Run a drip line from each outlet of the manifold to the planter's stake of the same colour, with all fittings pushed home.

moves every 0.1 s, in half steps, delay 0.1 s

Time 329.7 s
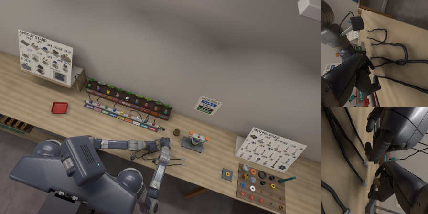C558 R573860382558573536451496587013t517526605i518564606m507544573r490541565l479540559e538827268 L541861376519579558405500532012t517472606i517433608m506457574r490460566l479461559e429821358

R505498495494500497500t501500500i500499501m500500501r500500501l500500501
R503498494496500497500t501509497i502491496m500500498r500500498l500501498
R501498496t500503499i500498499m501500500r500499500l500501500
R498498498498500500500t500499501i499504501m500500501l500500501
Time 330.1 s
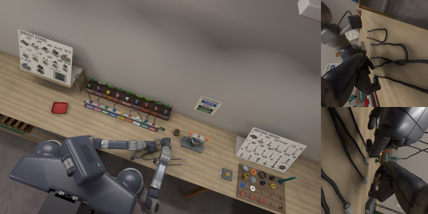C558 R575860381559573534451499587006t517531605i519560605m506544573r490541565l479540558e539826268 L541861377519579558405500532012t517472606i517433608m506457574r490460566l479461559e429821358

Ri499506503
hold
R500502498 L498502500
R503522496502498498500 L498514500
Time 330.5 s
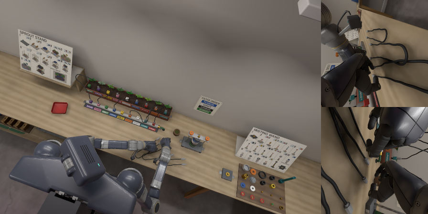C558 R575860381559573533451500587012t517528606i518566608m506544574r490540566l479539560e540826268 L541861377519579558405500532012t517472606i517433608m506457574r490460566l479461559e429821358

R505542495503496496500e501498494 L496526499500498498500
R505540497e500500498 L496528499
R500528498500498500500t500504500i500496500e500500502 L496526497
R496514499t500505500i500495500 L498518498
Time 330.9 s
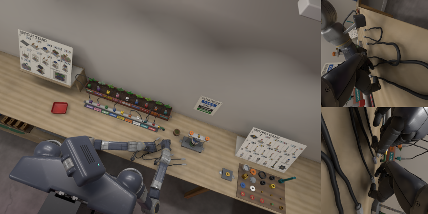C558 R576869380560572535449500586011t517529606i518565608m506544574r490540566l479539560e540826267 L540867377519579559405500531012t517472606i517433608m506457574r490460566l479461559e429822357

R496506499i500495500 L498514500
Ri501495500 L498508500
Rt500502500i501495500 L498506498
Rt500502500i501494500 L498506500
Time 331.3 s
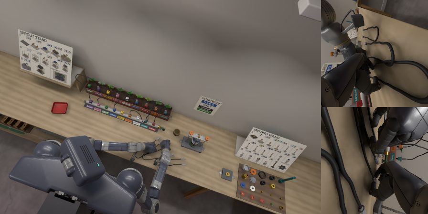C558 R576869381559572536449500586004t517533606i518560608m506544574r490540566l479539560e539826267 L540869377520579559405500531012t516472606i517433608m506457574r490460566l479461559e429822356

Rt500500499i500497498 L498506500i500501500
Rt501507496i501492495m500500498r500501498l500500498 Lt502500501
Rt502514492i503487491m500500497r500500497
Rt502515492i503485491m500500497r500500497l501500497
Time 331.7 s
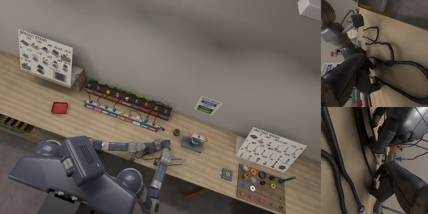C558 R576869381559572536449499586003t517533606i518558608m506544573r490540565l479539559e540826267 L540869377519579559405500531012t516472606i517434608m506457574r490460566l479461559e429822356

Rt502516491i503484490m500500497r500500497
R500500498t502519489i504481488m500500497r500500497l501501498 Lt503500501
R506500501t503522486i504478485m500500497r500500497l500500498
R515496507m500500497r500500497l500500498 Li500501500
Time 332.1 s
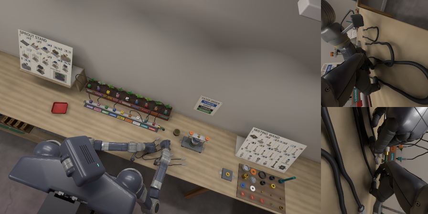C558 R576869381559572535449500586002t518534606i519558608m506544568r491540561l479540555e540826268 L540869377519579559405500531012t516472606i517434608m506457574r490460566l479461559e429822356

R530490515t503523485i505477484m500500497r500500497l500500498
R537482523502500498500t502522486i504479485m500500497l500501498
R539476519508504491500t502518489i504482488m500500497r500501497l500501498 Lt503500502
R537470511515508484500t501514492i503486491m500500497l500501498
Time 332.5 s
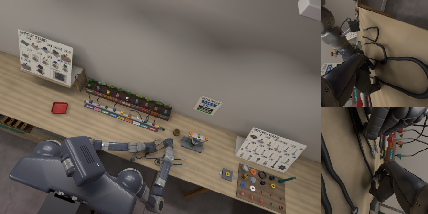C558 R583867384560571536449499586002t518534607i519558609m506544565r491540558l479540553e546823270 L541869377519579559405500531012t517473606i517434608m506457574r490460566l479461559e429822356

R531464495527514476500t500511494i502488493m500501498r499501498l500501498 Lt503500501
R524458482532518469500r499501499 Lt504499501
R515452470531520465500t501513492i503487492r499502500l500501499
R509446463528520466500t501513493
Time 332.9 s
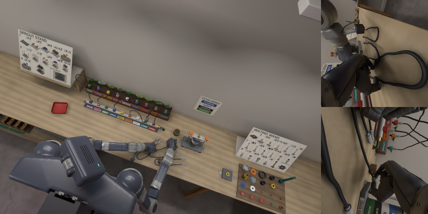C558 R590858383576551540459491591003t518534607i518558609m506545562r490541556l478542551e537828268 L541869376519579559405500531012t517473607i517434608m506457574r490460566l479461559e429822356

R505444458524518470500t501515491i503485490
R502442454519518473500t501518490i504483489
R500442451514518478500t501520488i504481487
R500440451512518480500t502522486i504479485
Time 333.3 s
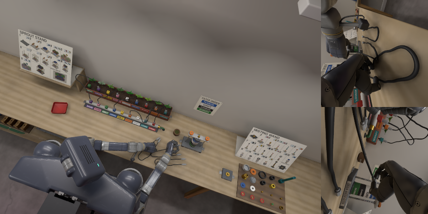C558 R592843372591523533470483594003t518534607i518558609m506545562r490543556l478542550e513833264 L541868377519579559405500531012t517472607i517434608m506457574r490460566l479461559e429822356

R500440451507516483500t502524484i505478483
R502438452504516487500 Lt503499500
R504436452504518490500
R509434451501520492500 Li500500499
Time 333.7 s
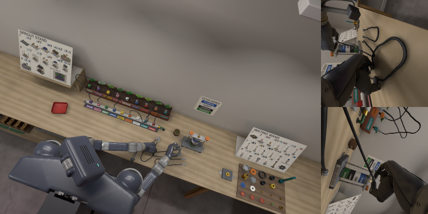C558 R592830362596512524479482596003t518534607i519558609m506545562r490543556l478542550e503833264 L541868377519579559405500531012t517472607i517434608m506457574r490460566l479461559e429822356

R515428452499520496500
R520424455496522501500
R528422458495524507500
R535422462494524513500
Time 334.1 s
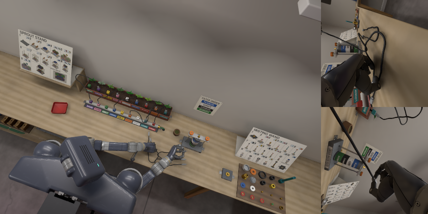C558 R596814352599511508494484598002t518534607i519558609m506545562r490543556l478542550e494835271 L541869377520579559405500531011t517471606i517434607m506457574r490460566l479461559e429822356

R540426468493524517500 Lt503500501i500501500
R545430477492524521500
R548438484491522527500 Lt503501502i500501501
R550444491493520529500
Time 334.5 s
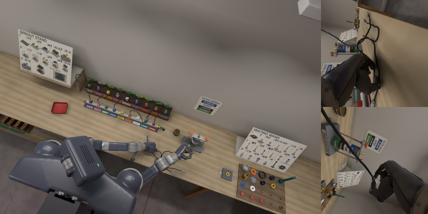C558 R605799345596525489513490599002t518534607i519558609m506545562r490543556l478542550e504837289 L541869377520579559405500531010t517471606i517434607m506457574r490460566l479461559e429822356

R557444498493518527500 Lt503502502
R565440501495516526500
R574436505497510520500
R586430507498506512500 Lt503503501i500499500
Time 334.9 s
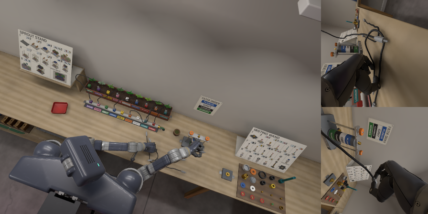C558 R619787344587543476527498596002t518534607i519558609m506545562r490543556l478542550e527829316 L541868377520579559405500531010t517471606i517435608m506457574r490460566l479461559e429822356

R592428508
R590426508
R579420504
R561416501
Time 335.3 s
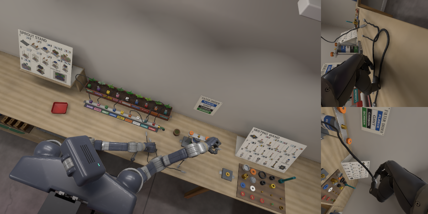C558 R641770346585546474529500596002t518534607i519558609m506545562r490543556l478542550e551806328 L541869377520579559405500531011t517472606i517435607m506457574r490460566l479461559e429822356

R519418507504498499500
R475428518510498504500 L494506499t504503502
R438448528520498512500t503522485i505479484 L494502499
R419468534531498518500t502518489i504482488m500501499r500501499 L490494500i500499501
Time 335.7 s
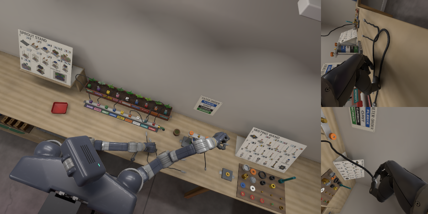C558 R641756348584549477529496596002t518534607i519558609m506545562r490543556l478542550e557796331 L541868377520579559405500531011t518472606i517434608m506457574r490460566l479461559e429822356

R411484535541500523500t501514492i503486491m500501498r500501498l500500499 L479472502498498500500t503503502
R409494535544502528500m500500499r500501499 L468448507494494497500i500500499
R407502534544504528500t501516490i503484490m500500501l500500501 L457440513487486492500t498499499i500500499
R404506536542504528500t502519488i504482488 L445446515480478488500t497498499
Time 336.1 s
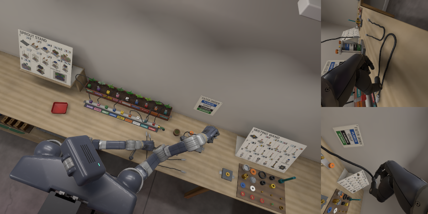C558 R621754357573568495532472591003t518534607i518558609m506545561r490543555l478542550e551793339 L536861378519580557404503528014t521475608i518434608m506457574r490460566l479461559e425823357

R402510538540506527500t501516490i503484489 L438456517470472485500t497498499
R400512535538508527500t502518489i503482488 L434466517465468482500
R400514537536508527500t501514492i502485491m500500499l501500499e424518529 L430470518465466482500
R398516537534508528500t501511494i502488493 L424472519465466482500
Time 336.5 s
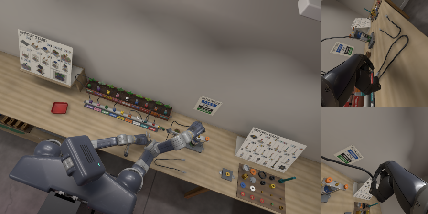C558 R599757367558580515544454577003t518534607i519558609m506546562r490544555l478542551e538797347 L522852381519589541402519504012t518473607i518434607m506457574r490460566l479461559e414829351

R398516537532508528500l501500500 L417474520463466481500
R398516535532510528500i499489493m500500501 L414474517463466479500
R399514533529510530500 L412474517463468479500
R401514531527510529500r500500501 L408474516463470479500
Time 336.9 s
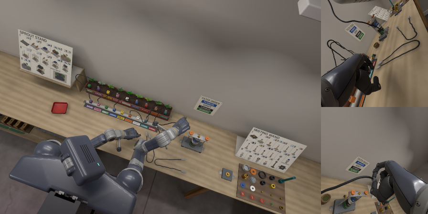C558 R577761376542585532559447561002t516535605i521557609m506546562r490544555l478542550e520802350 L504847385526595520409530472012t518473607i518434607m506457574r490460566l479461559e405835338

R403514532525508531500t504510495 L406472516463470479500
R403512532525508533500 L406470514463470477500
R401508529524508535500 L407470512463470477500
R402506527524506535500 L405468512463470477500
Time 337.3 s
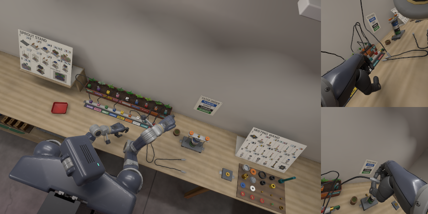C558 R551765385522584549576454545002t518534606i519557608m506546562r490544556l478542551e499807348 L482839388542591499427532439012t518473607i518434607m506457574r490460566l479461559e402838318

R402502525524504539500 L405466510464470475500
R404496524523500541500 L407466510464470473500
R409490521521496542500e420478492 L409464508466470476500
R411488519521492544500e411472486 L411464507466470476500
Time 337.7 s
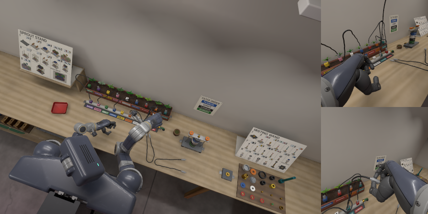C558 R532764390501579562587469538002t518534606i519557608m506546562r490544556l478542551e489807346 L464832390558580488448526419012t518473607i518434607m506457574r490460566l479461559e404837311

R409486519521488542500e428476483 L412462505466470474500
R418486516520484538500e448484483 L420464504470470476500
R452490510512488524500e473490491 L453478502482482487500
hold
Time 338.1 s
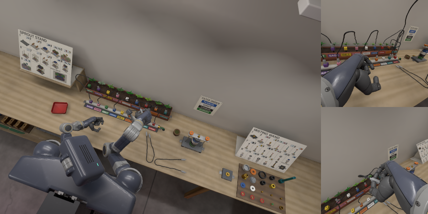C558 R512761395472565571589490544002t518534606i519557608m506546562r490544556l478542551e472802343 L446824391575565486472513405012t518473607i518434607m506457574r490460566l479461559e407837309

L502500500500500500500
R503500496
hold
R484496501503496505500 L486492500495494495500
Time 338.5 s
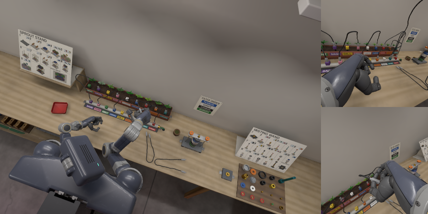C558 R512761395472565571589491544002t518534606i519557608m506546562r490544556l478542551e472802343 L446824391575565486472513405012t518473607i518434607m506457574r490460566l479461559e407837309

R449492513511486518500 L457480501482482485500
R432490518516480525500 L443474502479476482500
R447494515513482519500 L453478502482480487500
R468498507508490512500 L473486501489488492500
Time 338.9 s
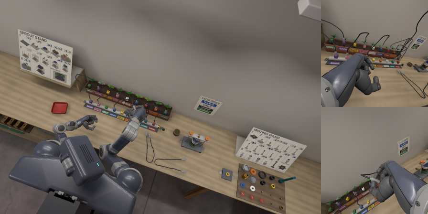C558 R500759399455553572584498554002t518534606i519557608m506546562r490544556l478542551e467802339 L437819392583554490487502401012t518473607i518434607m506457574r490460566l479461559e408837311

R489498502503496505500
R500498498
L501500496500500500500
hold
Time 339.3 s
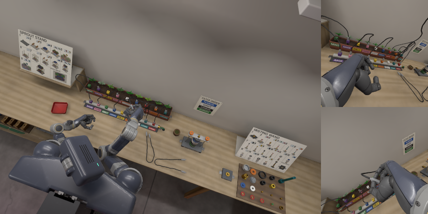C558 R498759400453551572583500555002t518534606i519557608m506546562r490544556l478542551e466803338 L436818393584553491489500401012t518473607i518434607m506457574r490460566l479461559e408837311

hold
hold
R503500496 L502500498
hold
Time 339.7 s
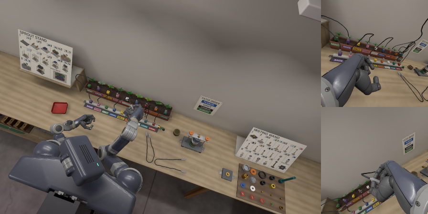C558 R498759399453551572583499555002t518534606i519557608m506546562r490544556l478542551e466803338 L435818392584553491489500401012t518473607i518434607m506457574r490460566l479461559e408837311

hold
hold
hold
R501498494
